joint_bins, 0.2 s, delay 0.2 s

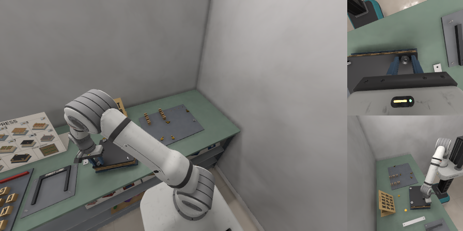R joints -43 47 93 13 48 46, 443 407 951, -21 4 -98, 22 97 0, 34. Torso joints 611. Base. Camera -3 116 1644, 64 -29 -71, -42 -91 0

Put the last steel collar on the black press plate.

136 116 140 124 128 123 97 128 128 128 128
